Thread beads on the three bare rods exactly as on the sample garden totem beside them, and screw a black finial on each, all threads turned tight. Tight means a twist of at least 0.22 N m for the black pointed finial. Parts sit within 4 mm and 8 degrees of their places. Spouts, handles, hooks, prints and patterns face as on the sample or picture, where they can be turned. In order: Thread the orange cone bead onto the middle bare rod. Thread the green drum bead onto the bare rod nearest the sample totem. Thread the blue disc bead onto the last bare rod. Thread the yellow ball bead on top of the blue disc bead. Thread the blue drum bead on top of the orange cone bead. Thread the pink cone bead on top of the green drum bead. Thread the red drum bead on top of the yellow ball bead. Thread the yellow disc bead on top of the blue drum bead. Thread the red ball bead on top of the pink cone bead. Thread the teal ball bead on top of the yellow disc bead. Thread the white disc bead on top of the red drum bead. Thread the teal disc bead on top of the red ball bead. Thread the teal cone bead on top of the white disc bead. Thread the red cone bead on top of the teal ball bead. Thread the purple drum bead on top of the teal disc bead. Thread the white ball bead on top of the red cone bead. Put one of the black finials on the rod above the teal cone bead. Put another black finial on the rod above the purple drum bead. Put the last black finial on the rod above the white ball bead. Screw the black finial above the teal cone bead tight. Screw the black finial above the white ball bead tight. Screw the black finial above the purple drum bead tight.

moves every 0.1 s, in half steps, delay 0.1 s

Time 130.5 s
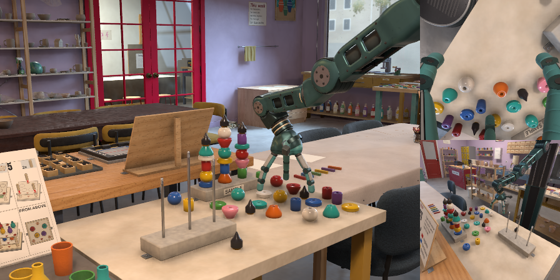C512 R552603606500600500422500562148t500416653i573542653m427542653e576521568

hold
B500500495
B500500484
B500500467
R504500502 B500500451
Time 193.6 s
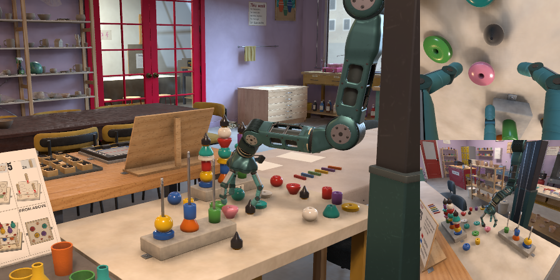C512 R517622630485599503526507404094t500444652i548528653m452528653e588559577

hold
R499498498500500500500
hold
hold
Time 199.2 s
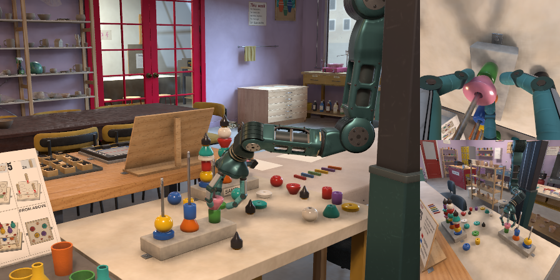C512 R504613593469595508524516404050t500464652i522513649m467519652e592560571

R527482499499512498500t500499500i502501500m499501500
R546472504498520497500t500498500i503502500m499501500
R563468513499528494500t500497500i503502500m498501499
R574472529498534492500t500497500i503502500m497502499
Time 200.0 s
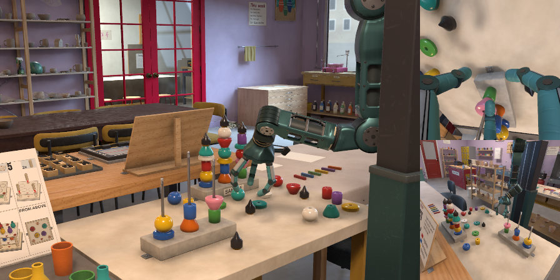C512 R528605604479597515488512401064t500459652i532518651m463522652e602560571

R574504573496536493500i503502501
R571506577497534495500
R571508577497534495500
R571508577495534496500
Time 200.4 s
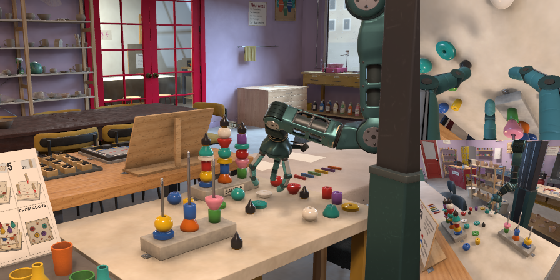C512 R544605620487598515463510407067t500458652i536521652m464521653e605560569

R571506577495534496500
R571506577495534496500
R571506579495534496500
R572508581495534496500
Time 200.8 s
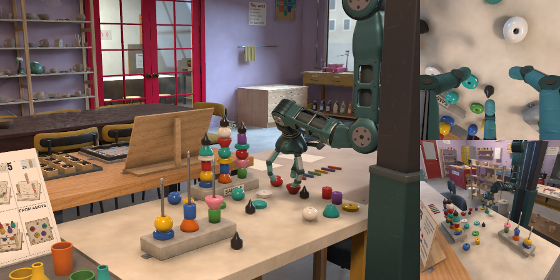C512 R560607636493599513441506419067t500458652i536521652m464521653e601560568

R571508579495534496500
R571506579495534496500
R572506578495534496500
R573508580495536499500
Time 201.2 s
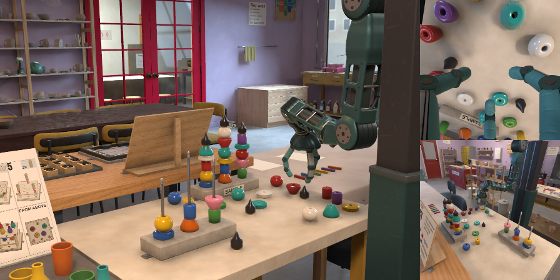C512 R575608653498600510423504437067t500458652i536521652m464521653e595560577

R572510581495536499500
R570514578495536499500
R568520574495536499500
R561528566495536499500
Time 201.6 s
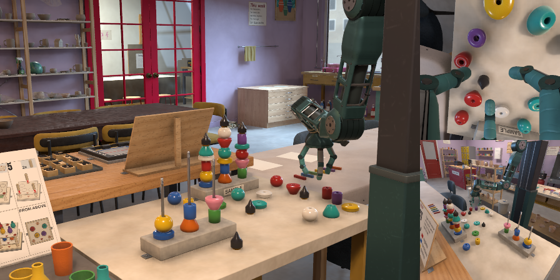C512 R591611669500600505409502459067t500458652i536521652m464521653e591557593

R551534556493534500500
R534538536496528500500
R519536517498520501500
R506522503500510500500
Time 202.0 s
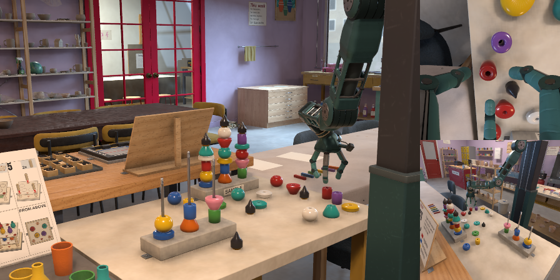C512 R600619680500600500402500481067t500458652i536521652m464521653e592550611

R500506500
hold
hold
R500522500t500502501i498499501m503498500
